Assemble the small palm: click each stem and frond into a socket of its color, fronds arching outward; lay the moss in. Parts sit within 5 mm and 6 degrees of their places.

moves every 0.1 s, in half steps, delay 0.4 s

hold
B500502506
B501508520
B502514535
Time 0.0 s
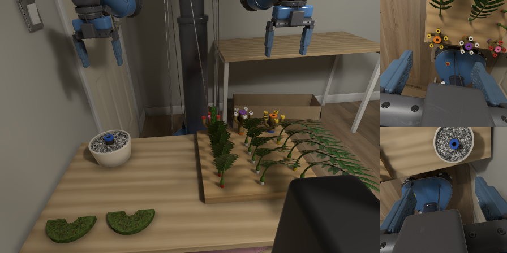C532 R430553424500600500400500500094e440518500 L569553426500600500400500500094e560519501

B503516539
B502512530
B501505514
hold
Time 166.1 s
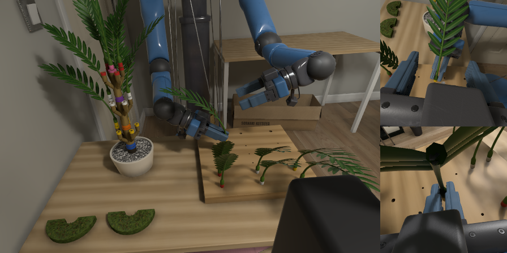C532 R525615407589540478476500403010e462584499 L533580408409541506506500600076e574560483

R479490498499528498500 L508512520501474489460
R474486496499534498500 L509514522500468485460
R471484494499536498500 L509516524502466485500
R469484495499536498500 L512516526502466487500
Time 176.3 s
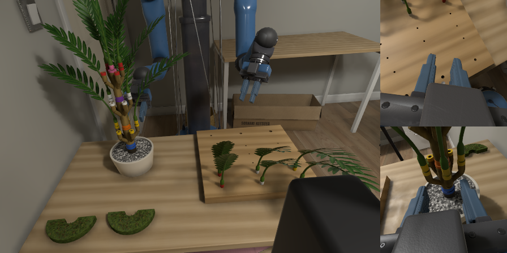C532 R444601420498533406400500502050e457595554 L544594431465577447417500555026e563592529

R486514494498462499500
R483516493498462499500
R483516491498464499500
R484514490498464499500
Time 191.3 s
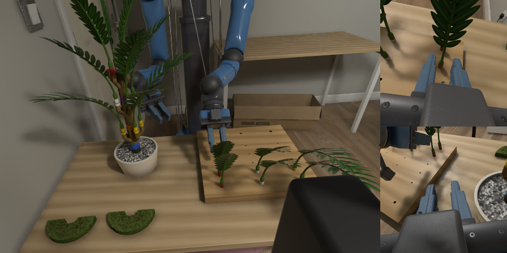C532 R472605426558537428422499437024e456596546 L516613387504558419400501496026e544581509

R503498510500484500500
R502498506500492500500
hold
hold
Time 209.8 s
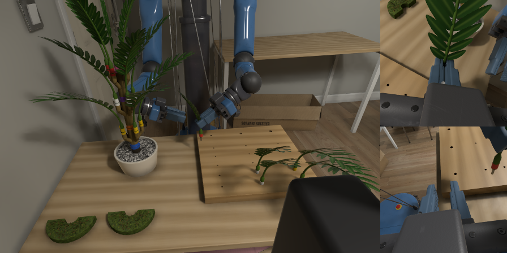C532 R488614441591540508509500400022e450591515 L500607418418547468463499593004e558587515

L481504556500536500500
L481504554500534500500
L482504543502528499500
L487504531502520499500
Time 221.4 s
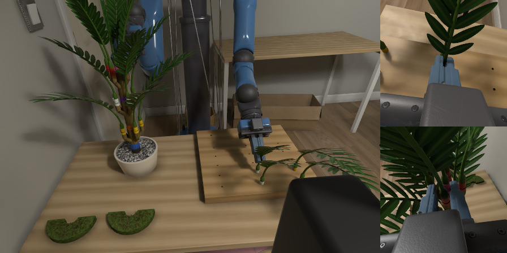C532 R448546410494539408400500507022e453589509 L546618379505556417400500495004e555582507

R492532528498476501500 L477482526498522501500
R494546527498470501500 L469490535498530501500
R502554527498466499500 L465494542500534500500
R515558523498464499500 L462498547500538500500
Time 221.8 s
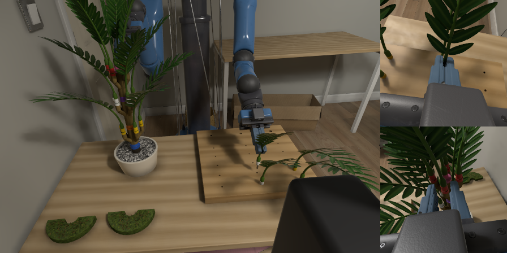C532 R448544418496540409400500504022e453590511 L546609380503555417400500496004e556582508

R529562518498464499500 L462502547500540500500
R543566516498464499500 L462502547500540500500
R557568516498464501500 L460500548500538500500
R568568517500464500500 L462500547500538500500
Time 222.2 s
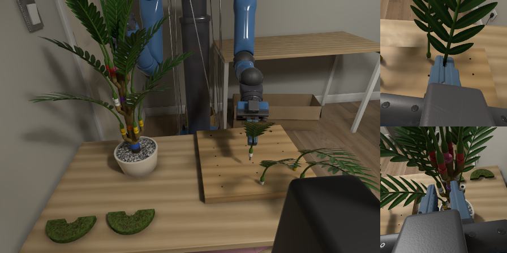C532 R447554424516539409402500483022e450594525 L540607387486555418401500517004e557586514

R576570517499464498500 L463498549500538500500
R578572516499466498500 L461500552500538500500
R578572516500466500500 L461500550500540500500
R572570518498464501500 L463498549502540499500
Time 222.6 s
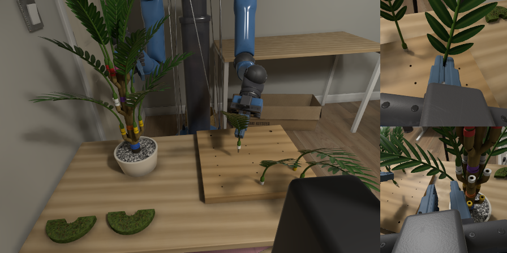C532 R456568428540537416410500457022e453596536 L531607398463555425411500545004e560589520

R566570518499464498500 L463498551502538499500
R560568519499464498500 L463500551500538500500
R558566520499464498500 L463500551501538502500
R556566519499464498500 L461498550502538501500
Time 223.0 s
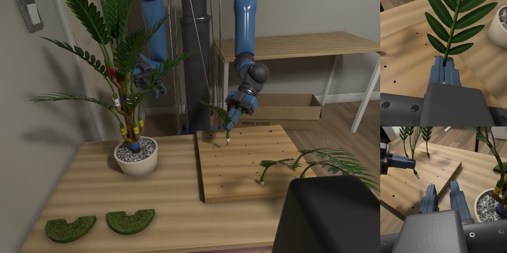C532 R473584431561537430425500434022e455596543 L523607409443555439428501569004e561590523

R556564519500466500500 L461498550502540499500
R546552515500472500500 L461498550500538500500
R537540512500480500500 L461496550500538500500
R521522506500488500500 L465496542500532500500
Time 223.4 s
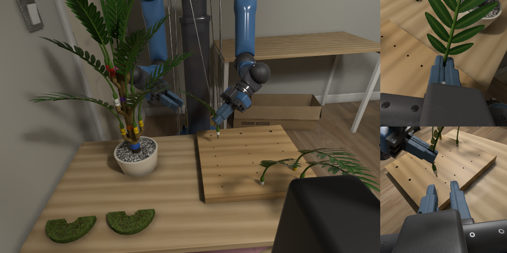C532 R487599435578535449445500416022e455596542 L514606420428555458450500587004e561590523

L472496532500524500500
L484498517500512500500
L494498506500504500500
hold
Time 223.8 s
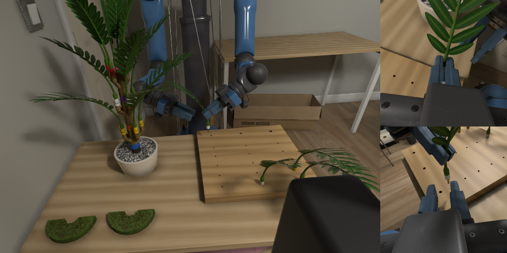C532 R498611438588534466464500407022e455596538 L506606431419555481478500597004e560589520

hold
R515506495
R528512489
R530512489499500498500
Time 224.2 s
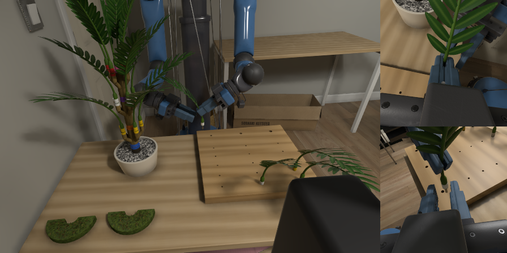C532 R498612439588534468466500406022e455596537 L502606436417555491489500599004e559589519

R526510490
R522508491
R517504495500502500500
R510502499
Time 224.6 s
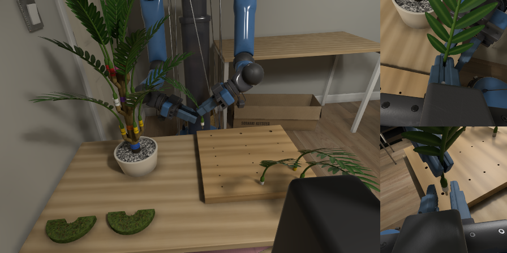C532 R502614438588534468466500406022e455596536 L502606436417555491489500599004e559589519

hold
hold
R500500500502500499478
hold
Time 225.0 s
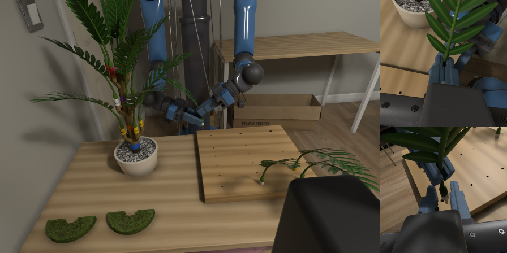C532 R507616436589534468466500406022e455595534 L502606436417555491489500599004e559589519

R500500500500500500500
hold
hold
hold
L500500500500500500514
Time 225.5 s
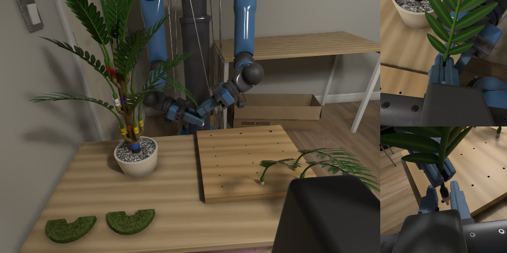C532 R507616436589534468466501406022e455595534 L502606436417555491489500599004e559589519

hold
hold
hold
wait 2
L502496501500500500540
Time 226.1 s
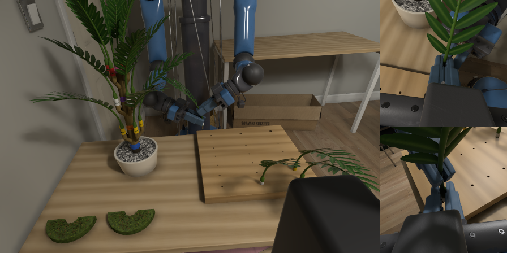C532 R507616436589534468466501406010e455595534 L502606436417556491489500599004e559588519

L517484501501500502540
L530470503499500502540
R500498500 L535456504499500504529
L535444504499500509500
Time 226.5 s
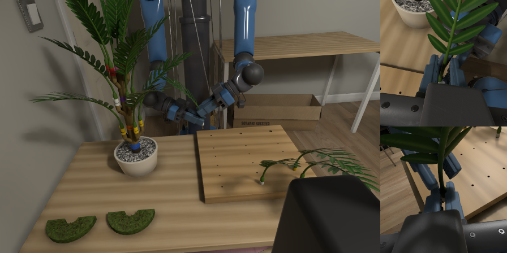C532 R507616436589534468466501406010e455595534 L502606436417556491489500599018e559589519

L532430503498500515500
L528424504499500517500
L522432504498500515500
L518448503499500511500
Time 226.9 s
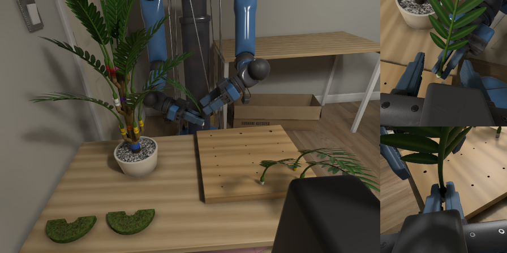C532 R507616436589534468466501406010e455595534 L507600436416554491489500599058e560589519

L509472501500502506500
hold
L500498500
hold
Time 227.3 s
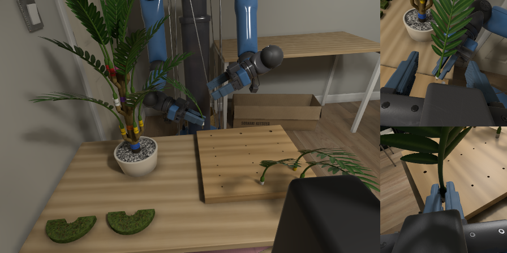C532 R507616436589534468466501406010e455595534 L513584437411544489488500599076e564588517

hold
hold
R478486509499504498500 L504506486500490500500
R450470515500508494500 L510514472499480498460
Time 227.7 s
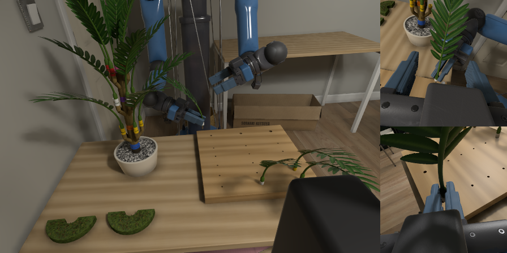C532 R507616436589534468466501406010e455595534 L515581437410541490489500599076e564587516

R427454516501512489500 L517520461501474496460
R416444513500514487500 L521524454501468496460
R411436502500514487500 L524526449501464496500
R412434491498514488500 L524526447501464496500
R412430485497514489500 L524526447503464495466
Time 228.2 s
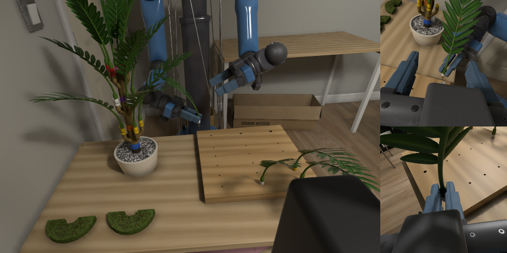C532 R502613437588532465463502407010e455596538 L516582434411542483482500598076e564588517

R413430481498514488500 L524526449503464495500
R414430472499514490500 L524524449501464496500
R416430465497512490500 L526524448501464498500
R419434460497508490500 L527526450503464497500
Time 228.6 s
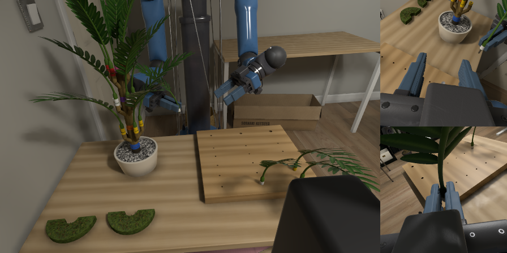C532 R482599438586524456453506412010e454596540 L521588423419545462458500591046e564589520

R419438454498506492500 L527528450505462496500
R420442449498506494500 L526526448503462497500
R423444446498504494500 L527526450503464497500
R426446441498502494500 L527524452503464497500
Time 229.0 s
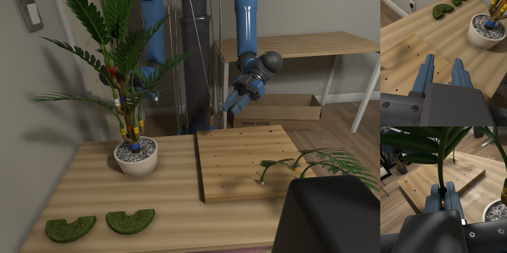C532 R463584432583516447445508417010e450595532 L526593411433548443435500576026e563589521

R432450441498502494500 L527524452503464497500
R453464449 L527524452503464497500
R477478459499502498500 L528526454504464499500
R505490467 L530526455504464499500
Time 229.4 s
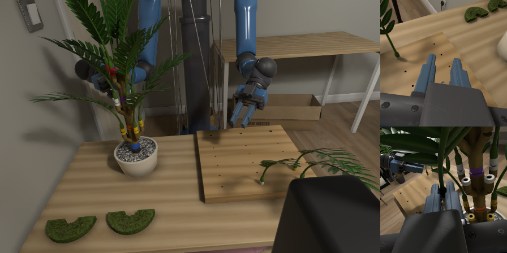C532 R446571422582511444443510419010e439591518 L532600400453551429417500555026e562589519

R522500477 L528524456506464498500
R519504488500500500500 L528522456506464498500
L525522459504466499500
L519520467502472499500
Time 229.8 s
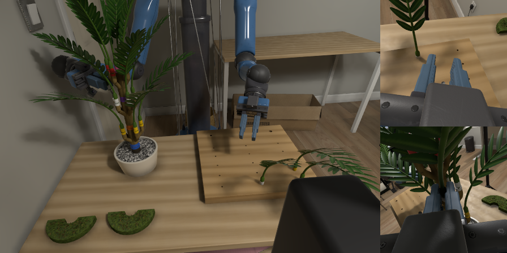C532 R435563410582508443443511419010e430584506 L538605389474554420405500531026e559587515

L514514479502480499500
L509506489
L503500497
hold
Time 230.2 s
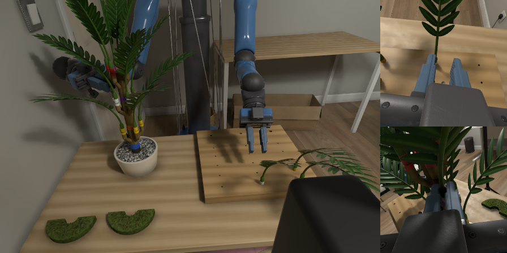C532 R438563407582508443442511419010e431584505 L544611379496557418400500505026e556582507

hold
R500502500501500502500 L501508489
R502504499502500506500 L502516479
R504506499503500511500 L501516475
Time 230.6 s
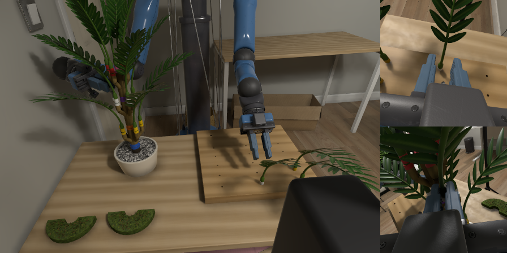C532 R438563407582508443442511419010e431584505 L546613376504558418400501496026e555579503

R506510498503500516500 L501516477
R506510498503500518500 L502514479500498500500
R506510500504500520500 L500514481
R506512498505500522500 L500510485
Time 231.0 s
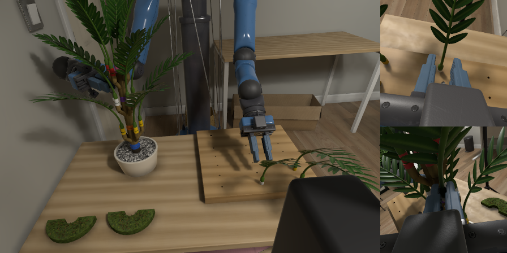C532 R438564407582510443442511419010e431584504 L546614374504558418400501496026e555578501

R506514498504500520500 L501506489
R504520501505500515500 L500504494
R504526499503500510500
R502528499502500506500
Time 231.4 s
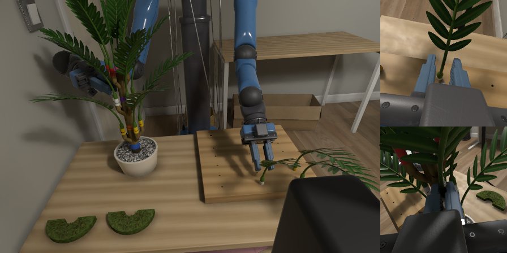C532 R439566407579522443441505419010e431583503 L547618369504558418400501495026e554573495

R502538499 L500500500
R501546498
R501550498
R501552498
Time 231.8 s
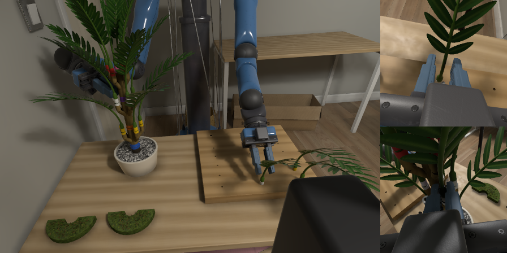C532 R440569406576532444441500419010e432583502 L547619367504558418400501495026e554571493

R501550498
R501536498
R501522498
R502508499
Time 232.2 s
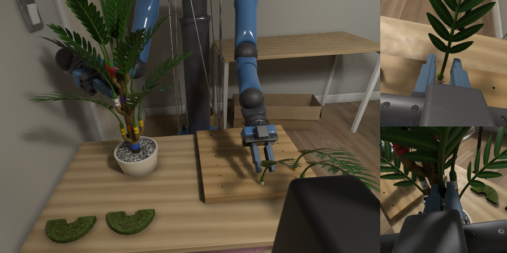C532 R440569406576530443440498420010e432583503 L547618368504557418400500495026e554571493

R502496499
hold
R500498500
hold
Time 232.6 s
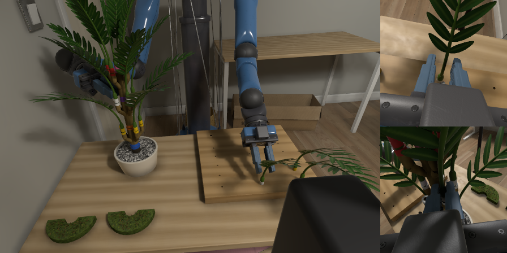C532 R440569406576531443440499420010e432583503 L547619368504558418400501495026e554572493

hold
hold
R500500500500500500500
hold
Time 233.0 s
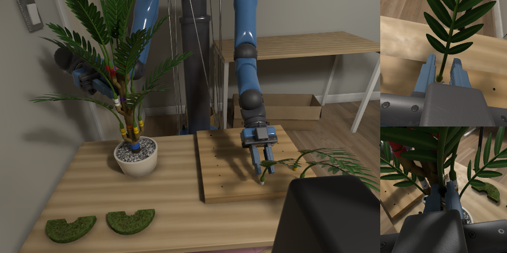C532 R440569406576533444441500419010e432583502 L547619367504558419400501495026e554572493

hold
hold
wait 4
R500500500500500500512 L500500500500500500474
hold
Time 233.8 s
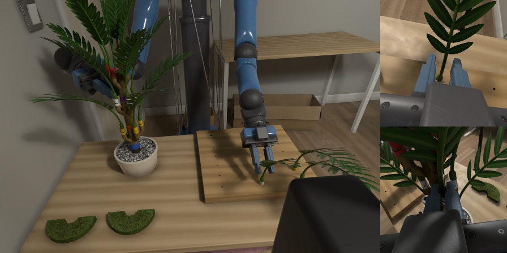C532 R440569406576532444441500419010e432583502 L547619367504558418400501495026e554572493

hold
hold
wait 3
L501496504496500499500
R497498503 L500488506491500499500
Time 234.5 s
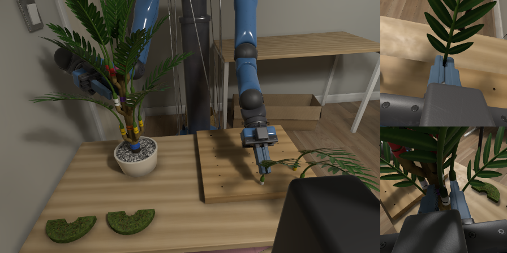C532 R440569406576532444441500419022e432583502 L547619367504558419400501495004e554571493

R482490516501500502500 L499472504494500500500
R471484528 L501458502
R479490534501498502500 L499454502500502500500
R497504539501492502500 L496462507500504500500
R523522549500486500500 L491472517500512500500
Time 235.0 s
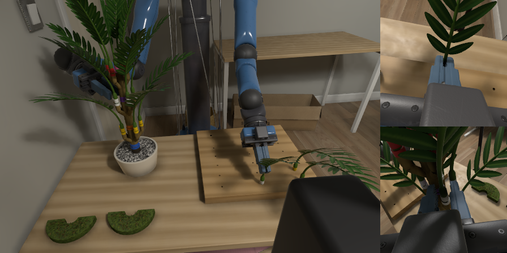C532 R440569406576533444441500419022e432583502 L547618368505555417400501495004e554573495

R547536559502478499500 L483482532500520500500
R565546564500474500500 L474488546500528500500
R577550560500472500500 L471490555500534500500
R584552548501470502500 L467492558500536500500
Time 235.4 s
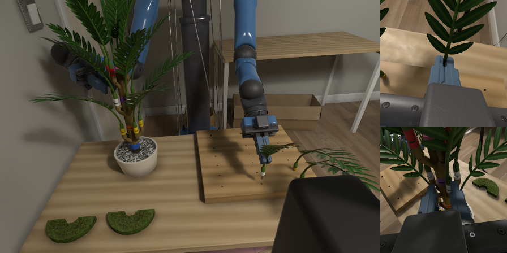C532 R436568413577534446443499418022e430584505 L546609369503554416400501497004e555575497

R588550536500470500500 L466496559500538500500
R592550528500470500500 L467498558500538500500
R592550522500470500500 L467498558501538502500
R594548520502470499500 L468496560501536502500
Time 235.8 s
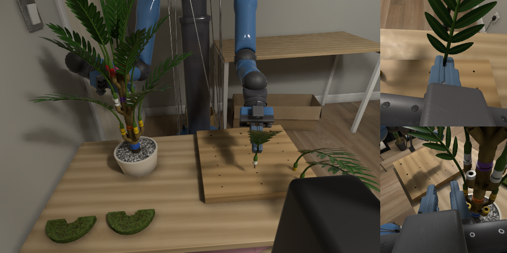C532 R449577426586534461458500409022e437589513 L541606378487555417401501517004e557581506

R592548520502470499500 L469496562500536500500
R591548525500470500500 L469496562500538500500
R590548527498470501500 L469496562501538502500
R588548528500472500500 L469496562501538502500
